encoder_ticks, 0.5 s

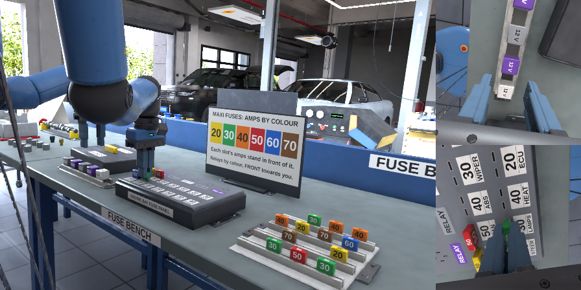R joints -42 10 87 0 -98 -50, 393 64 937, 0 0 -100, -100 -3 0, 8. L joints 17 -8 117 0 -109 -106, 364 305 985, 1 0 -100, 100 3 1, 44. Torso joints 840. Base. Camera -115 -655 1176, 73 66 -18, 68 -73 5
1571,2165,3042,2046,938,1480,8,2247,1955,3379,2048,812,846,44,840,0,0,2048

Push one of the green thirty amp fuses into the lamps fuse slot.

1572,2168,3008,2046,967,1480,0,2248,1961,3374,2048,810,845,44,839,0,0,2048
